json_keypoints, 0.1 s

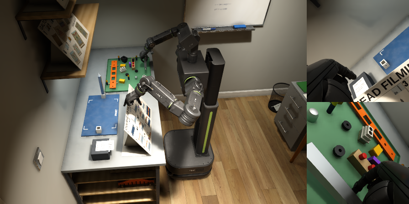R 356 -522 74, -20 -16 -97, 98 0 -20, 8, tips 15 24 104, 18 51 106, 5 38 53, -8 34 48, -18 34 44. L 467 300 325, 0 0 -100, -100 0 0, 60, tips 13 11 103, 13 -88 104, 5 -37 62, -9 -34 55, -18 -33 51. Base. Camera 410 1396 1386, -5 -72 -69, -100 8 -2
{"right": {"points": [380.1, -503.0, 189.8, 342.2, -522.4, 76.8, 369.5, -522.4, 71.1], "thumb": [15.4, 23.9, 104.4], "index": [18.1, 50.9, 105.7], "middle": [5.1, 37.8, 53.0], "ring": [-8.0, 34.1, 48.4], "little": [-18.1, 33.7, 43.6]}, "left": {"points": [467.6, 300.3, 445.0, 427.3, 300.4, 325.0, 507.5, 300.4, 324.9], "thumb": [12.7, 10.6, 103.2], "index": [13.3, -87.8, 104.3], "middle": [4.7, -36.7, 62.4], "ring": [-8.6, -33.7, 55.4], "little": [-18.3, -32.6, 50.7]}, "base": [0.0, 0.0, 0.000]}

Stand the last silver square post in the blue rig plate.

{"right": {"points": [411.4, -487.7, 238.4, 380.5, -490.2, 122.0, 400.2, -490.1, 118.5], "thumb": [18.8, 44.1, 97.3], "index": [16.5, 30.1, 96.3], "middle": [5.1, 37.8, 52.8], "ring": [-8.1, 35.0, 47.4], "little": [-17.8, 33.8, 43.4]}, "left": {"points": [467.8, 300.4, 444.8, 427.6, 300.5, 324.8, 507.6, 300.4, 324.8], "thumb": [12.7, 10.4, 103.3], "index": [13.7, -89.1, 104.2], "middle": [4.7, -36.7, 62.3], "ring": [-8.6, -33.8, 55.7], "little": [-17.9, -32.8, 51.1]}}
